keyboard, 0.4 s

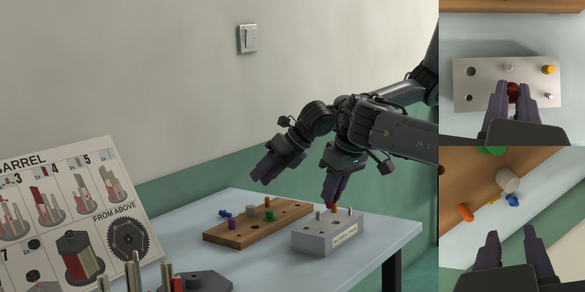R 76 383 1339, -69 70 16, -63 -48 -61, 29. L 217 379 1150, -25 90 36, 80 -1 60, 13. Base. Camera 490, -2 21 98, 100 7 0

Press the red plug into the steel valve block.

R> a63 f15 w16 i4 q16 l18 L> d6 f18 s2 k1 e1 x13
